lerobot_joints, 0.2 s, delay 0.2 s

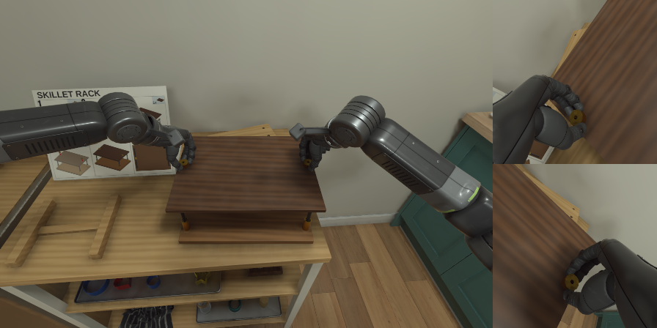R joints 60 38 -53 103 45 -83 41, 537 -166 693, 0 1 -100, 99 15 0, 17, tips 14 30 124, 24 63 125, 6 61 125, -9 40 59, -21 39 53. L joints 99 47 -107 101 73 -48 37, 533 170 693, -1 0 -100, -90 43 1, 16, tips 16 -32 124, 24 -64 125, 5 -64 125, -10 -40 60, -21 -40 54. Torso joints 372. Base. Head 0 44. Camera 76 0 1129, 72 0 -69, 0 -100 0
{"right_j1.pos": 59.8, "right_j2.pos": 38.3, "right_j3.pos": -52.8, "right_j4.pos": 102.7, "right_j5.pos": 44.7, "right_j6.pos": -82.9, "right_j7.pos": 41.5, "right_grip.pos": 18, "right_thumb_x.pos": 13.7, "right_thumb_y.pos": 29.6, "right_thumb_z.pos": 124.3, "right_index_x.pos": 24.1, "right_index_y.pos": 63.1, "right_index_z.pos": 125.5, "right_middle_x.pos": 5.6, "right_middle_y.pos": 60.7, "right_middle_z.pos": 124.6, "right_ring_x.pos": -9.5, "right_ring_y.pos": 39.6, "right_ring_z.pos": 59.0, "right_little_x.pos": -20.9, "right_little_y.pos": 39.2, "right_little_z.pos": 53.3, "left_j1.pos": 99.4, "left_j2.pos": 47.1, "left_j3.pos": -106.7, "left_j4.pos": 100.6, "left_j5.pos": 72.9, "left_j6.pos": -47.5, "left_j7.pos": 36.9, "left_grip.pos": 17, "left_thumb_x.pos": 15.7, "left_thumb_y.pos": -32.5, "left_thumb_z.pos": 123.7, "left_index_x.pos": 24.4, "left_index_y.pos": -63.9, "left_index_z.pos": 124.7, "left_middle_x.pos": 5.2, "left_middle_y.pos": -64.0, "left_middle_z.pos": 124.7, "left_ring_x.pos": -9.7, "left_ring_y.pos": -39.9, "left_ring_z.pos": 59.8, "left_little_x.pos": -21.2, "left_little_y.pos": -39.7, "left_little_z.pos": 54.3, "t1.pos": 372.1, "forward.pos": 0.0, "left.pos": 0.0, "turn_left.pos": 0.0, "pan.pos": 0.1, "tilt.pos": 43.6}

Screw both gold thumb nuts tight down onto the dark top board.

{"right_j1.pos": 61.1, "right_j2.pos": 26.3, "right_j3.pos": -55.1, "right_j4.pos": 98.2, "right_j5.pos": 26.1, "right_j6.pos": -108.8, "right_j7.pos": 77.6, "right_grip.pos": 3, "right_thumb_x.pos": 17.7, "right_thumb_y.pos": 40.6, "right_thumb_z.pos": 121.3, "right_index_x.pos": 22.7, "right_index_y.pos": 56.6, "right_index_z.pos": 123.6, "right_middle_x.pos": 6.0, "right_middle_y.pos": 58.0, "right_middle_z.pos": 123.7, "right_ring_x.pos": -10.0, "right_ring_y.pos": 41.1, "right_ring_z.pos": 56.9, "right_little_x.pos": -21.1, "right_little_y.pos": 40.8, "right_little_z.pos": 51.1, "left_j1.pos": 92.8, "left_j2.pos": 46.7, "left_j3.pos": -98.9, "left_j4.pos": 88.2, "left_j5.pos": 105.0, "left_j6.pos": -48.0, "left_j7.pos": -21.8, "left_grip.pos": 2, "left_thumb_x.pos": 16.7, "left_thumb_y.pos": -53.9, "left_thumb_z.pos": 115.2, "left_index_x.pos": 22.3, "left_index_y.pos": -53.9, "left_index_z.pos": 121.7, "left_middle_x.pos": 6.1, "left_middle_y.pos": -53.5, "left_middle_z.pos": 120.1, "left_ring_x.pos": -9.7, "left_ring_y.pos": -41.0, "left_ring_z.pos": 57.1, "left_little_x.pos": -21.4, "left_little_y.pos": -41.5, "left_little_z.pos": 51.3, "t1.pos": 376.7, "forward.pos": 0.0, "left.pos": -0.1, "turn_left.pos": 0.0, "pan.pos": 0.2, "tilt.pos": 43.6}
